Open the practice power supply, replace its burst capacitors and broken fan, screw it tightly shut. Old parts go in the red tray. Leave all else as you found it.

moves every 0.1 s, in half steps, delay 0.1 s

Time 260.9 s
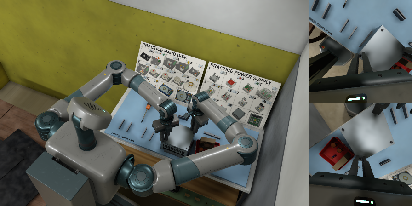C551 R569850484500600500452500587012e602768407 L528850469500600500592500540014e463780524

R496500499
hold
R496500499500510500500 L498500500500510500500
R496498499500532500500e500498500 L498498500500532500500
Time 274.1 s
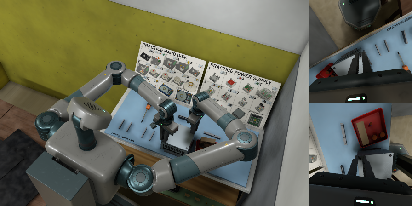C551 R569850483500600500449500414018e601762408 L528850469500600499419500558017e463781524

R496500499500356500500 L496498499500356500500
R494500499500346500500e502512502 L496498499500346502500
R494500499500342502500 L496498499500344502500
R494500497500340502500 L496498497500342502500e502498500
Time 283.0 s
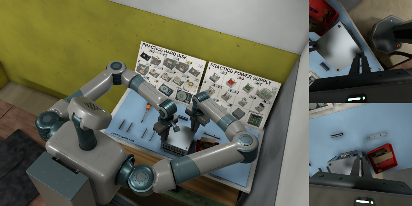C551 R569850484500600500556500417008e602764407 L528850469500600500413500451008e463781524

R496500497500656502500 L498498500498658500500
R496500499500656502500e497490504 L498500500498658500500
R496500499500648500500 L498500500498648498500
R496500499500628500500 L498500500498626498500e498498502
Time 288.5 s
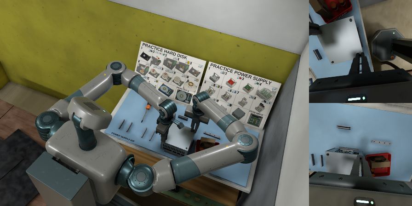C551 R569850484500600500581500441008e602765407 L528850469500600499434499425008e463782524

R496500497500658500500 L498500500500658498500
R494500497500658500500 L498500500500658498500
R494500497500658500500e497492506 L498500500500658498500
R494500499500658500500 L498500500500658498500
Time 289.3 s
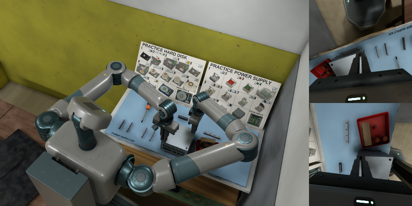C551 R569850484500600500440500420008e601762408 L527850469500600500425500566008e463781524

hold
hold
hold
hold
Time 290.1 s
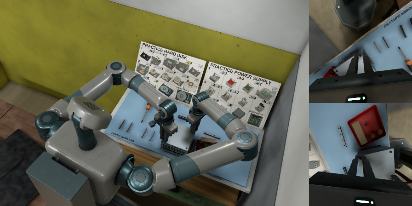C551 R569850484500600500430500429018e601761408 L527850469500600500436500577018e463781524

hold
R496500499500500500500
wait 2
L498480500
L498462502500494500504
L494458509500484500500
R496496499 L491470519500470500506
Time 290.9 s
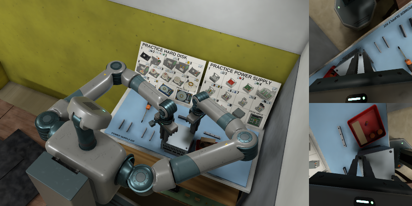C551 R569850484500600500430500429018e601761408 L528847469500600500435500576021e463779524

R496478499500498500500 L487484530500452500500e479488515
R494458499500496500505 L485492540500438500509e470492521
R490446498502484502500 L482494550500424500500e464490524
R483444495504468503506e500482486 L479496555500412500510
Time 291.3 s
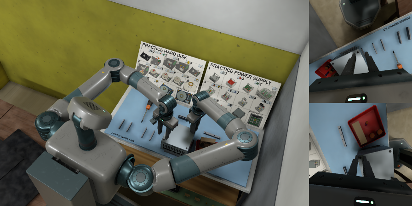C551 R568847484500600500431500428022e601759407 L526845474500600500418500557037e459777527

R473444494507450505500e503486480 L475496565500398500500
R465438492509434506509e503482480 L476496573500386500507
R457430491511418508500e504484476 L473498581500378500500
R449420490515406510507e502486476 L470498584502372500500
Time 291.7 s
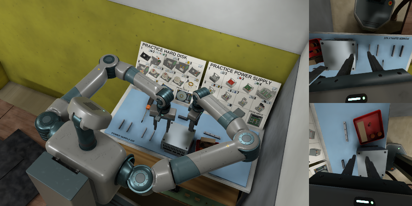C551 R565838483497600503452501412038e601757404 L523844484500600499400500506054e451775532

R443410489520396511500 L470496586502370500500
R439402490528390515503 L470494586502368500500
R435400489540388517500 L470494586500368500500
R435400491549390522500 L470496586500366500503
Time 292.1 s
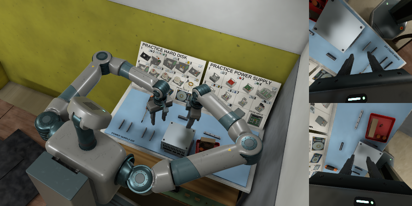C551 R556824481487599511505511401048e602756397 L519844498500600500420500440054e442775536

R435404491557396525500 L472496587500366502500
R438408494558404528500e517542432 L472496585500368502500
R442418493556416527500e514540441 L472496587500368502500
R448426494551428524500 L470496586502368500500
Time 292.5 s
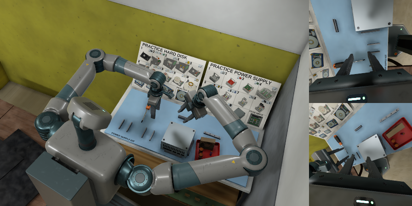C551 R547810480464590525552541425048e605761385 L515843511500600499480499402057e433775540

R457438493543440521500 L470496586502368500500
R464448494536450518500 L470496582502372500500
R473460494526462514500 L471496578500380500500e464496510
R481470495518474511500 L474496571500390500500e472494508
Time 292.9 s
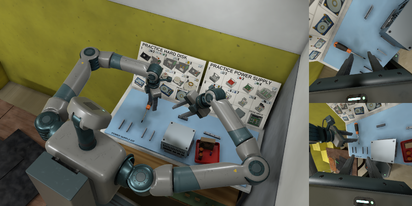C551 R540800479445578530566562457048e606766381 L511843525500600500548500412057e426775542

R487482496511484506500 L478496563500402500500
L479500553500416500500
R494496499 L483510544500430500500
L486522534500446500500
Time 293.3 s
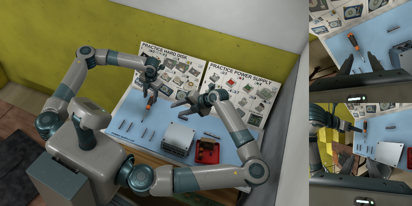C551 R539798479440574530567567467048e606767381 L508843534500600499586500448057e422774543

L491536521500466500500
L494544511502482500500
L497534504
L498520500
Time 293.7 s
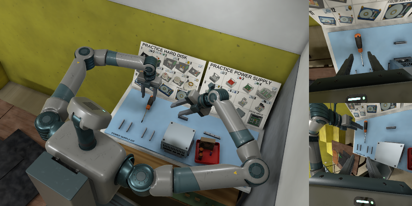C551 R539798479440574529567567467048e606767381 L506849538500600499594500466057e421778543

L496506497500500500500
hold
hold
L498498500
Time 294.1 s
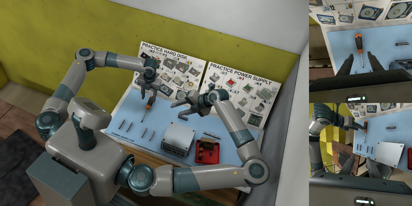C551 R539798479440574529567567467048e606767381 L506850538500600500594500466057e421778543

hold
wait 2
L496522499500500500495
L496546499500500498491
L496570499e506540499
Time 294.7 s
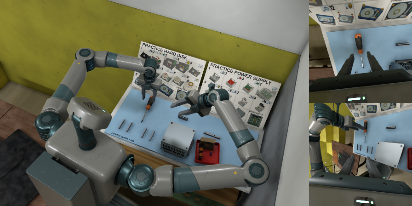C551 R539798479440574529567567467048e606767381 L506853538500600499594500466048e421780543

L498578500e504538499
L498572498e509536497
L498562498
L498552498
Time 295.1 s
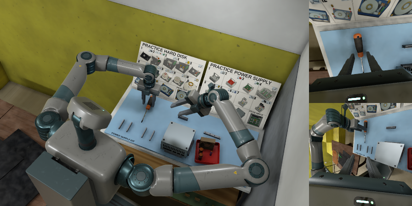C551 R539798479440574529567567467048e606767381 L506864538500600500594500466048e422785543

L498544500
L498530500
hold
hold
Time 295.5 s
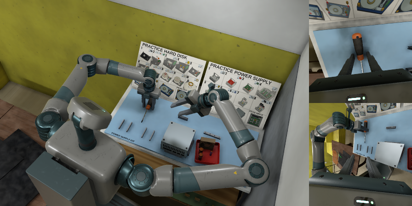C551 R539798479440574529567567467048e606767381 L506870538500600500594500466048e422789543

L496500499
hold
hold
L498498500500500500460
L498498500500500500460
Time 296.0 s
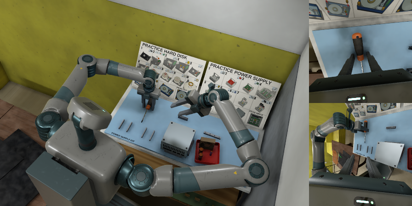C551 R539798479440574529567567467048e606767381 L506871538500600500594499466048e422789543

L498498500500500500460
L498498500500500500490
L498494500500500500490
L498470500500500500490
L498442500
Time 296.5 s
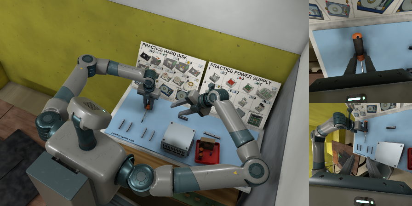C551 R539798479440574529567567467048e606767381 L506871538500600500594500466026e422789543

L498412498
L497392495500502500500
Re501502504 L500382488500510498500e498436500
L502384478501520496500e498436500
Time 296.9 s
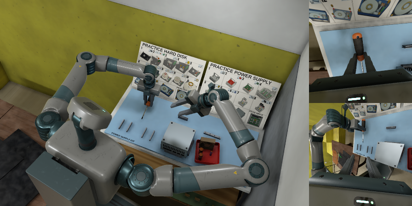C551 R539798479440574529567567467048e606767381 L506858538500600500594500466026e421781544

L509404459501540492500e502450498
L512428441500556490500e502470498
L517446422500574486500e502482498
Re500496502 L520452412501584482500
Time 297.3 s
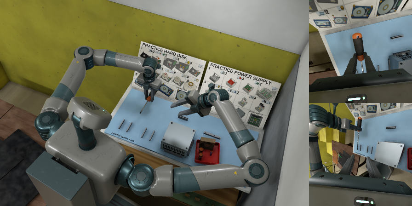C551 R539798479440574529567567467048e606768381 L508843532504600500585496447026e421774543

L523456407502590476500
L524456405503592472500
L526456405506590464500
L526456405507586457500
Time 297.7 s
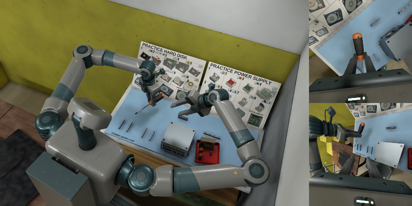C551 R539798479440574529567567467048e606767381 L512837517516599496549489414026e419774544

L527456407508582449500
L529456409509578443500
L529456411508574438500e446548509
L526456413508570437500
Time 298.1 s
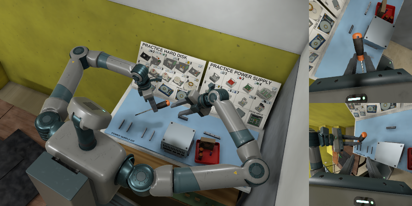C551 R539798479440574529567567467048e606767381 L517830503539592489503487401026e413779545

L523458421508564440500
L519462430506556448500
L513470447504544460500
L508478461503532470500
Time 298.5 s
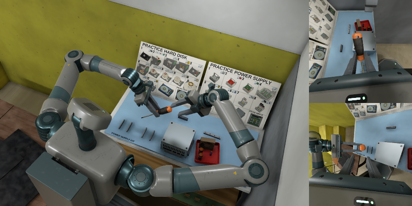C551 R539798479440574529567567467048e606768381 L521824491559577476467496406026e406787546

L504486476
hold
hold
hold
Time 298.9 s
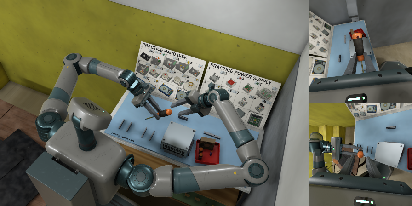C551 R539798479440574529567567467048e606768381 L522822487563571470457500410026e405790546

hold
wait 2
R483514503
R470532511
R455550517e501512529
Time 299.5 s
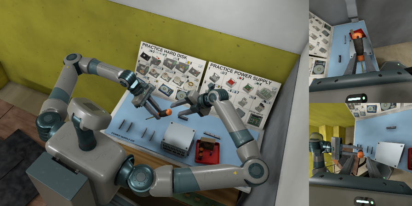C551 R537799480440574529567567467048e606768382 L522822487563571470457500410026e405790546

R450556520e501514533
R452554519500498502500e498510536
R455550517e498514536
R461544516
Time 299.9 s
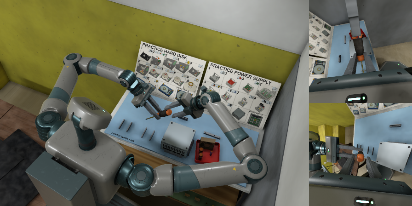C551 R530808483439574529567567468048e606770387 L522822487563571470457500410026e405790546

R463540514
R466538513
R467532513
R476522508
